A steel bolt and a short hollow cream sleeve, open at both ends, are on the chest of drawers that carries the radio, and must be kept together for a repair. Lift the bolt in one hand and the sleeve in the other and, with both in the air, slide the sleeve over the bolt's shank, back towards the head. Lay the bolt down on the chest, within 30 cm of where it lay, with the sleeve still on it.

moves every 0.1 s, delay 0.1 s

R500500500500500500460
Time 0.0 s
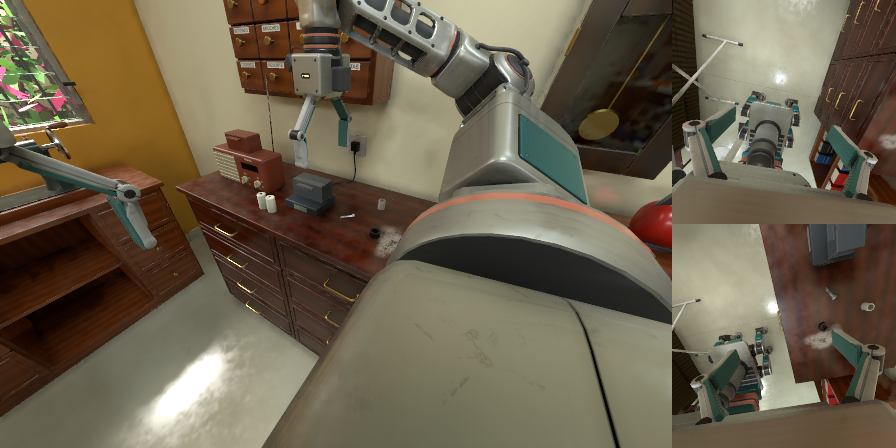C537 R495543371500600500554500584144e571512366 L438541279500600500553500585144e400495206

R503504505500499498460
R508511511499497495460
R516520522498494491500
R523530531496490486460
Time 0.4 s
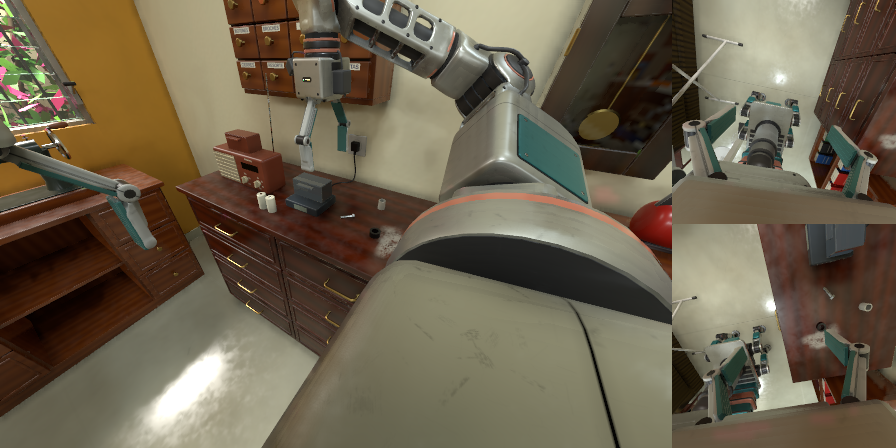C537 R496545373503600499552499585114e571512366 L438541279500600500553500585144e400495206

R529537538496488483460e497491497
R531540542496487482460e494488497
R532541543496487482500e490490499
R532541543496487481500
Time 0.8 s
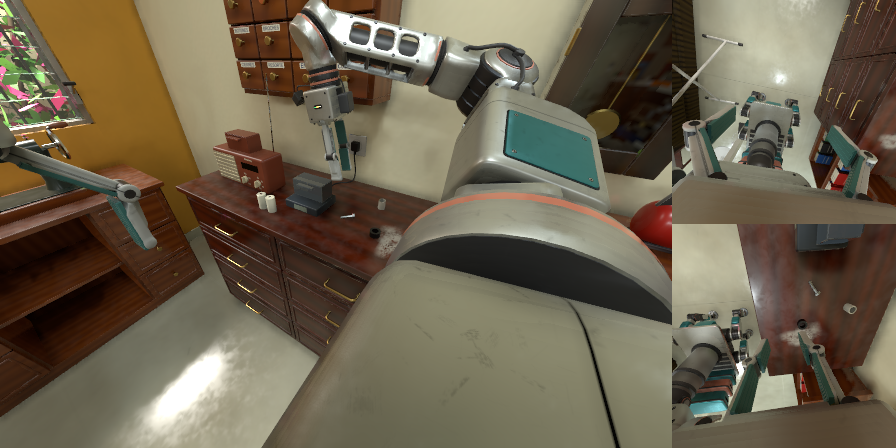C537 R505557385522598496540495592050e571510365 L438541279500600500553500585144e400495206

R532542543496487481500
R532542543496487481500
R532541543496487481500
R532541543496487481500
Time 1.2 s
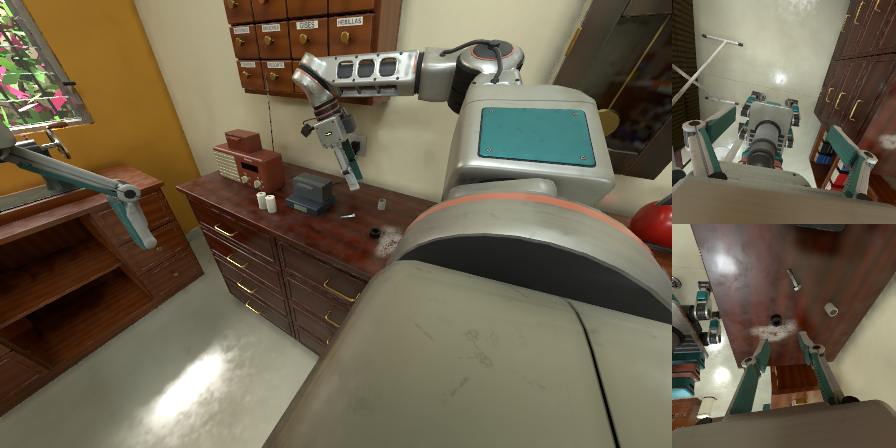C537 R516571399543590495525494597050e565508366 L438541278500600500553500585144e400495206

R532540544496486481500
R532540545497486481500e470513511
R532538546497486482500e471518512
R533536547497486482500
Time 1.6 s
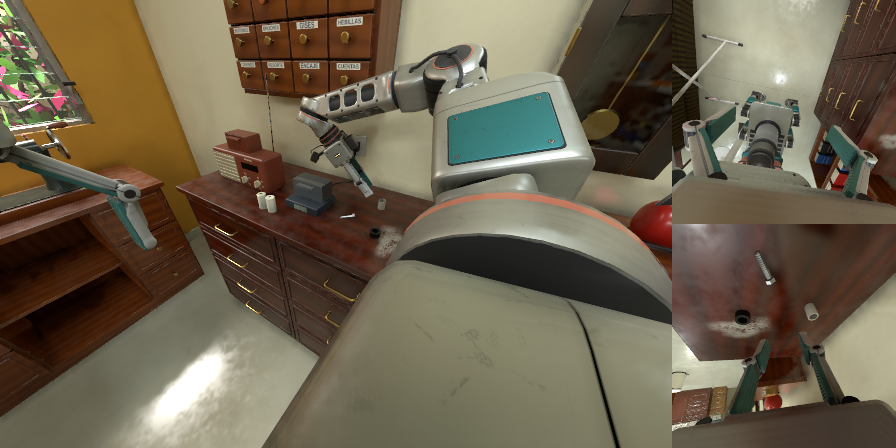C537 R527584414562578498508495600050e555509369 L438541278500600500553500585144e401495206

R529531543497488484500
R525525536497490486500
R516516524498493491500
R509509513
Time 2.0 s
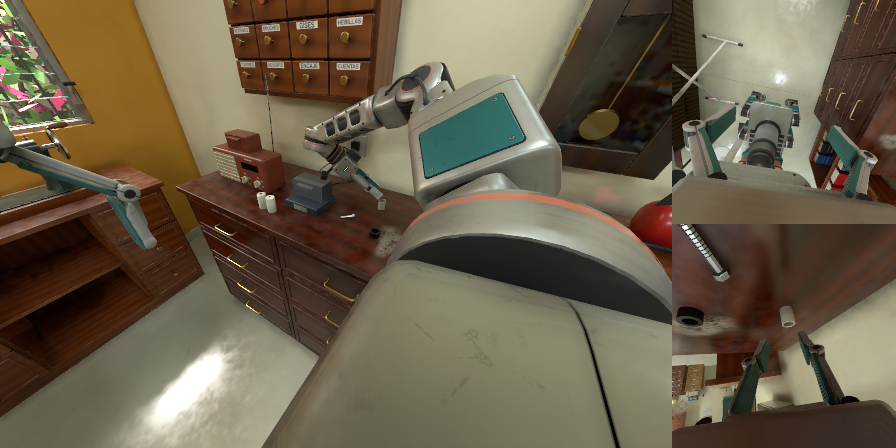C537 R536594428575566504495500600050e544516372 L438541278500600500553500585144e400495206

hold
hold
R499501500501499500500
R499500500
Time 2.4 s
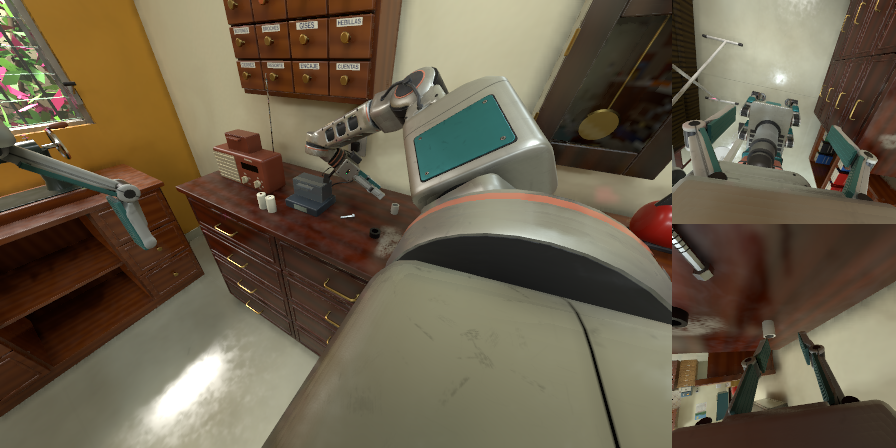C537 R538595430577564505493500600050e542518373 L438541279500600500553500585144e400495206

hold
R502500499500500499500
R509501494500502498500
R518503488500504496500
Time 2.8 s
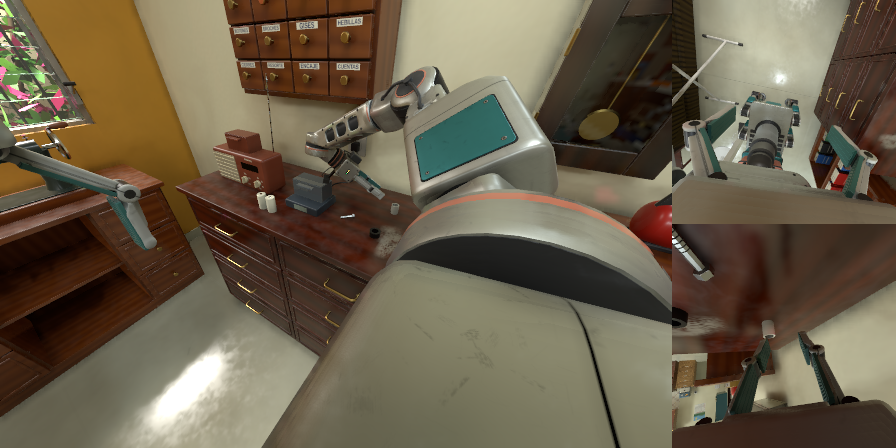C537 R538595430577563506492500600050e543517373 L438541279500600500553500585144e400495206

R529508482500507494500
R534514480500508493500
R531521484
R523524491500504497500e512515504
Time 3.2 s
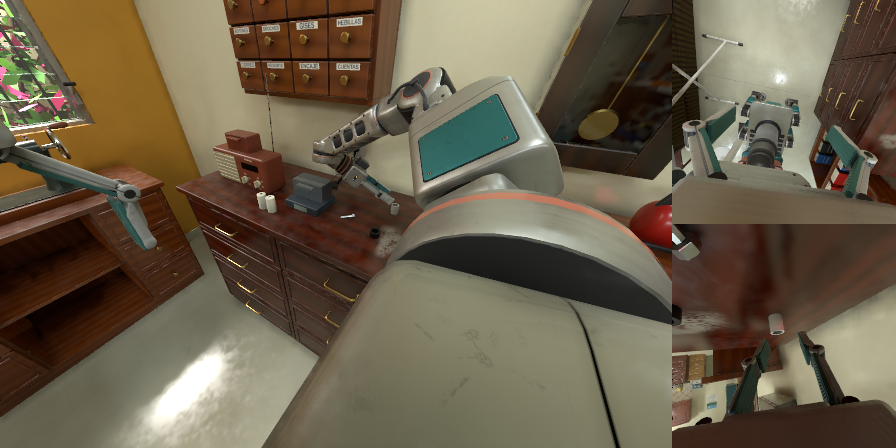C537 R547598424581558500500500600050e546518373 L438541279500600500553500585144e400495206

R515522496e509515504
R510517499500501499500e505512503
R506512500e504509502
R503508500
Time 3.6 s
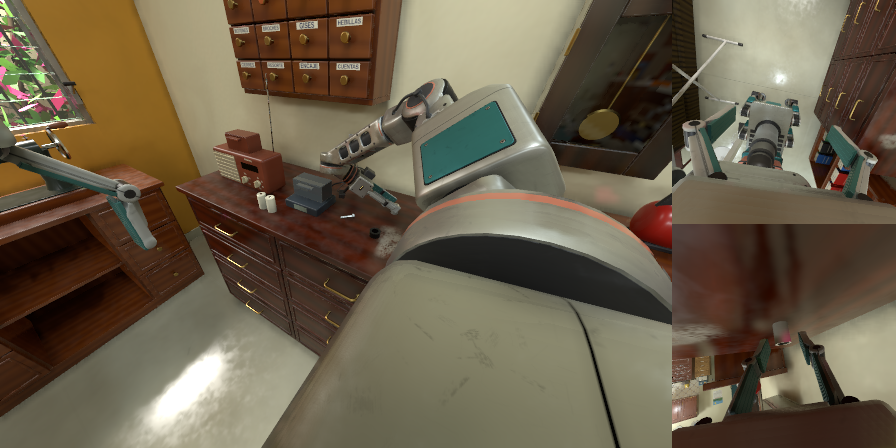C537 R552605423582557498502500600050e549522374 L438541279500600500553500585144e400495206

R501504500
hold
hold
hold
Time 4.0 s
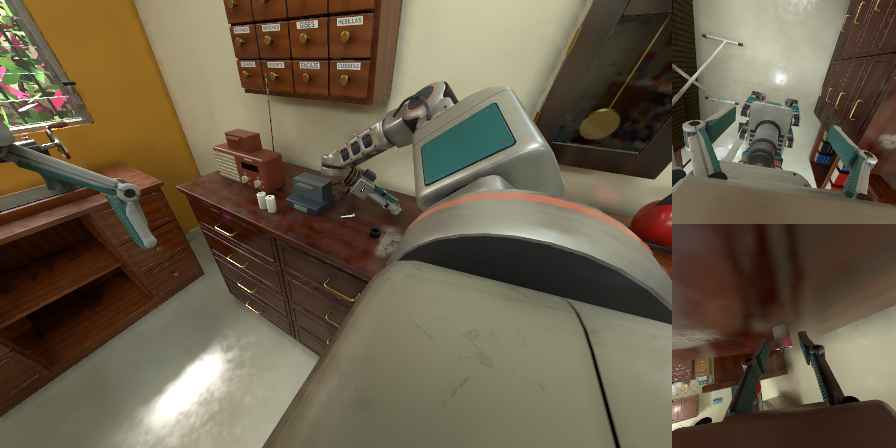C537 R553606422582557498502500600050e550523375 L439540278500600500553500585144e401495206

R500500500500500500460 L500500500500500500460
R500500500500500500460 L500500500500500500460
R500500500500500500460 L500500500500500500460
R500500500500500500460 L500500500500500500460
R500500500500500500474 L500500500500500500460
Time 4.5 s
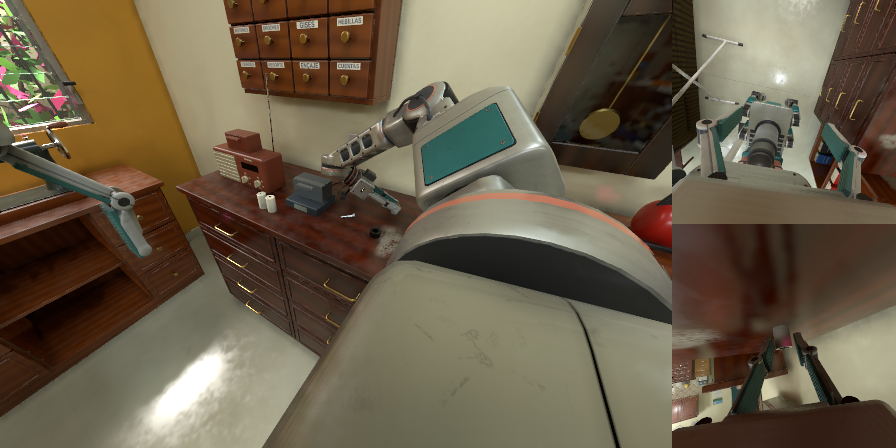C537 R553606422582557498502500600026e550523375 L439540278500600500553500585117e401495206

L500500500500500500460
L500500500500500500460
L500500500500500500463
hold
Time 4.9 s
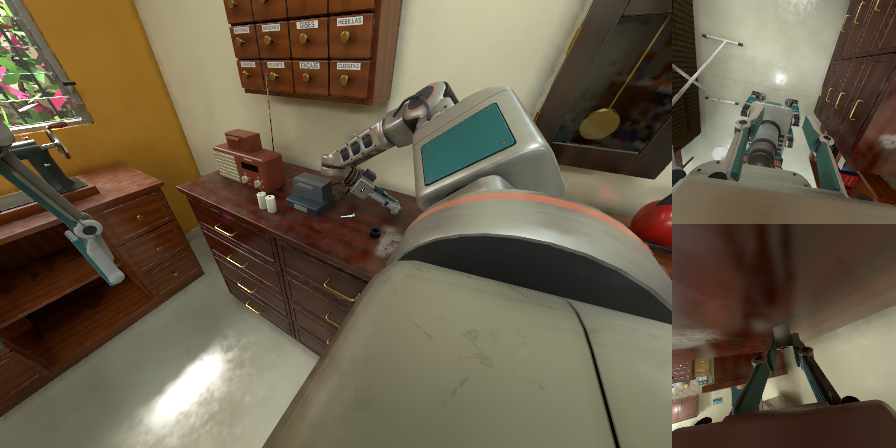C537 R553606422582557498502500600026e550523374 L439540278500600500553500585061e401495206

hold
hold
R499496500500500501500 L501502503501500499500
R498489500 L503505507503499498500
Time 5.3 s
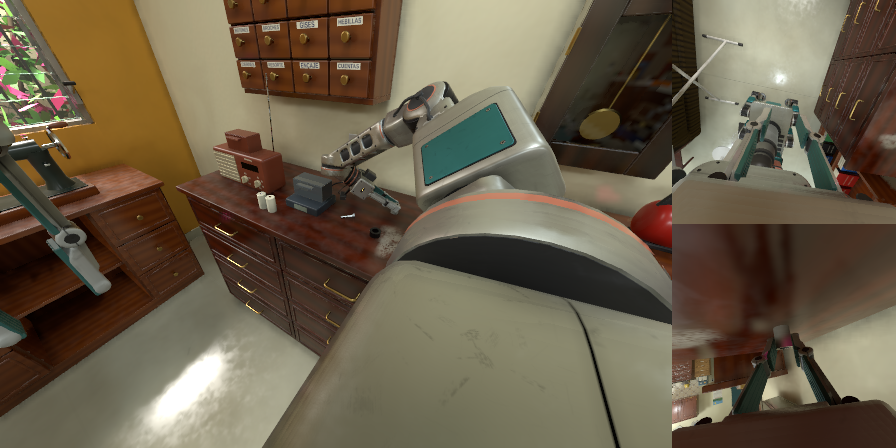C537 R553606422582557498502500600026e550523374 L439540278500600500553500585044e401495206

R491479499498500505500 L505510514507498496500
R482472497496500510500 L508514521510496495500
R471470492494500516500 L509516526512496494500
R464473486492501519500 L510517528513495493500
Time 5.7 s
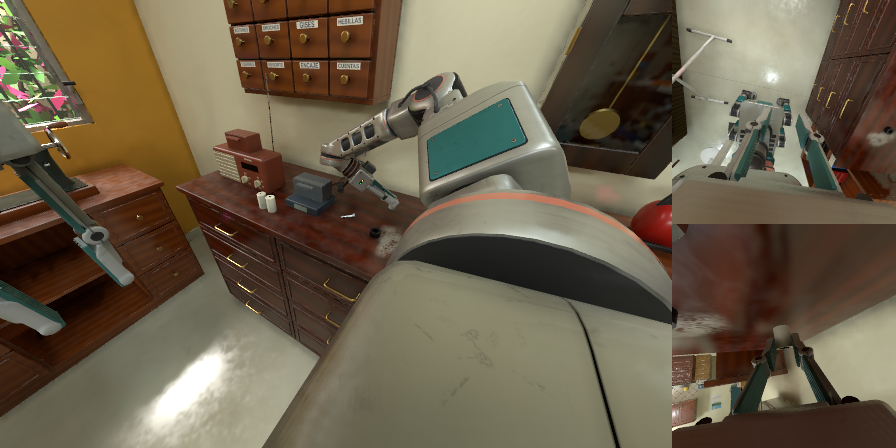C537 R549600422578563497502503600026e552520373 L440544283504600508551491586044e398499207

R460478479491501521500 L511518529514495493500
R457483475491501522500 L511518529514495492500
R457486472492500523500 L511518529514496492500
R457488470492500523500e525506497 L512518529514496492500
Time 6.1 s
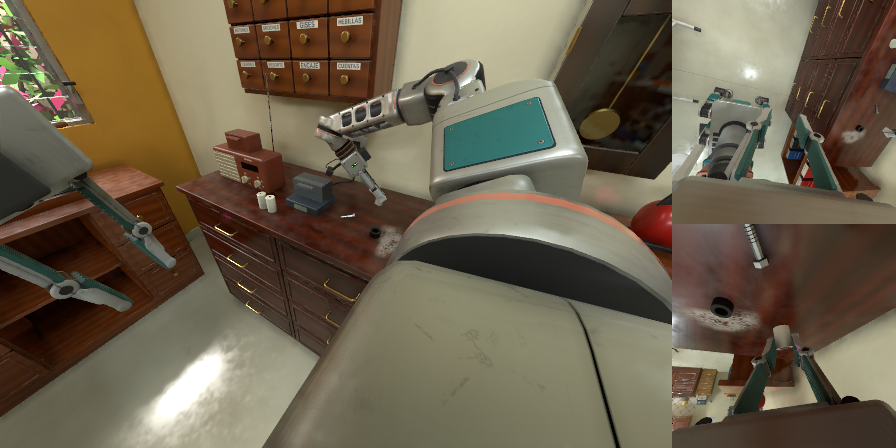C537 R536592415560579490500512599026e557515371 L444550293511597523545474586044e394509209

R457490468491501523500e524511498 L511518529514496493500
R458492467491501522500e521515500 L511518528514495493500
R458493466491501522500e521518500 L511518528514495492500
R458493466491500522500 L511518528514495492500e493541506
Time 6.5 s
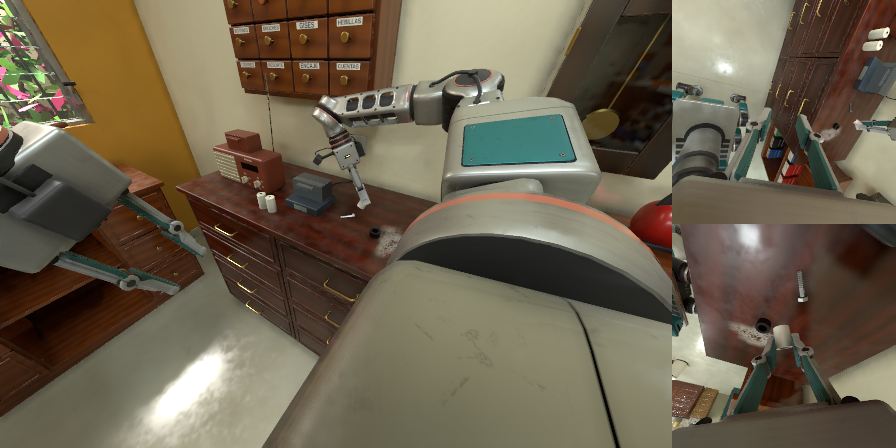C537 R522590405538591482496521598026e565517370 L447556303517591539538458582044e390521212

R459493465491500523500 L511518529514496492500
R459494465491500523500 L511518529514496493500
R460495464491501523500 L511517529514496493500
R460495463491501523500 L511517528514495493500
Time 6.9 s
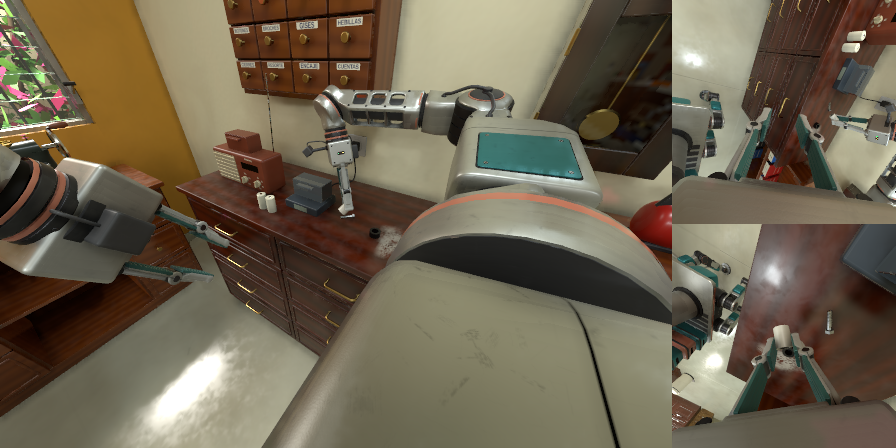C537 R508587393514595473490528595026e572524370 L451562312523582553529442576044e388534214

R460495463491501523500 L511517528514495492500
R460496463491500523500 L511518529514495492500
R461496462491500523500 L510517529514495492500
R462496461490500524500 L511517528514496493500
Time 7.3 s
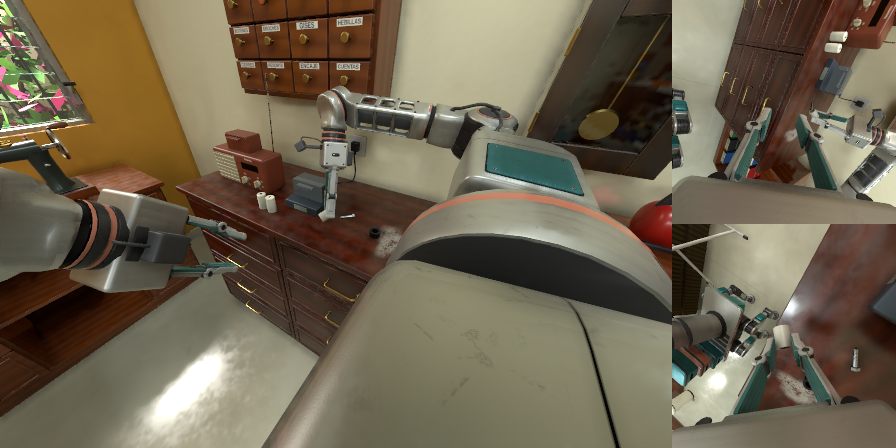C537 R494586381490593464482534592026e577533370 L455568322526570566519429568044e388547215

R463496461490501524500 L511517528514496493500e509547504
R463496460490501523500 L510517528514495493500e512549504
R464496459491501523500 L510517529514495493500
R465496458491501523500 L510516529514495493500
